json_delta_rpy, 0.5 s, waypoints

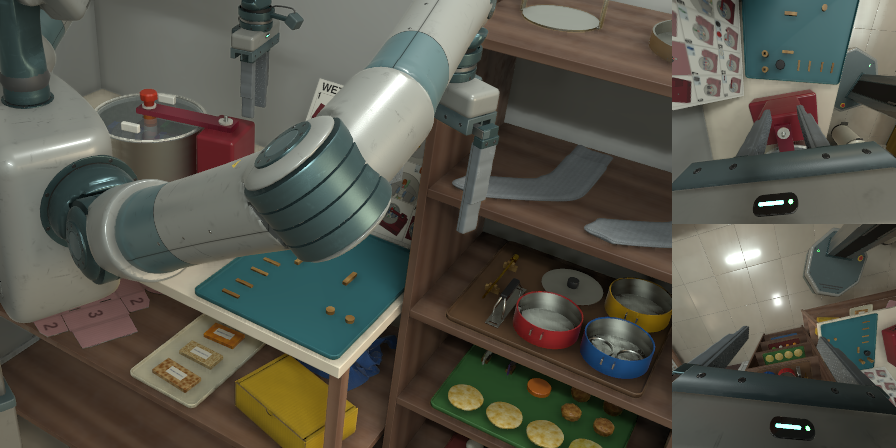R 401 -451 496, 0 0 -100, 0 100 0, 128. L 560 216 319, -1 0 -100, -83 -56 0, 48. Base. Camera -260 -1080 1012, 54 66 -53, 80 -60 7

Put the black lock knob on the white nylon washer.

{"right": {"position": {"x": -0.1, "y": -0.1, "z": -0.1}}, "left": {"position": {"x": 37.1, "y": -59.0, "z": -144.8}, "rotation": {"roll": -0.3, "pitch": -0.2, "yaw": 35.0}}}
